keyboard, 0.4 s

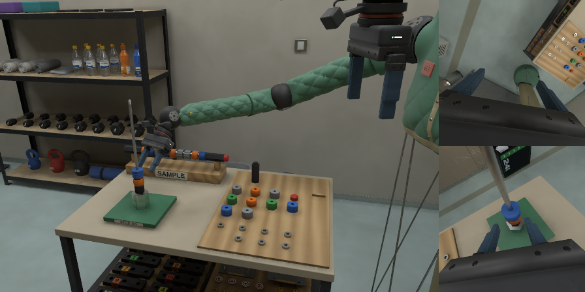R -278 557 1202, -41 71 -58, -82 0 58, 53. L 244 160 589, 0 100 0, -7 0 100, 110. Base. Camera 1503, -1 37 93, 100 2 0

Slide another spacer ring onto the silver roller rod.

R> d61 f20 s22 x9
